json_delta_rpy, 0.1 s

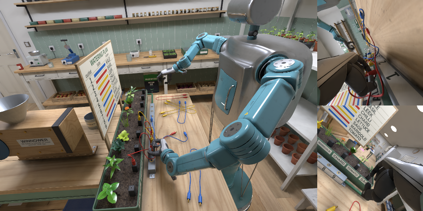R 444 -332 175, 36 0 -93, 93 0 36, 12, tips 17 28 106, 18 66 108, 6 44 74. L 548 177 61, 85 -40 -34, 39 92 -12, 3, tips 17 -34 106, 19 -59 109, 6 -45 63. Base. Camera 479 717 652, 1 -84 -54, -100 3 -7

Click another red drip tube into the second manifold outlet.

{"left": {"rotation": {"roll": 0.0, "pitch": -0.2, "yaw": 0.0}, "grip": 0.06, "thumb": {"thumb_x": 0.0, "thumb_y": 1.0, "thumb_z": -0.2}, "index": {"index_x": -0.1, "index_y": -1.2, "index_z": 0.2}}}
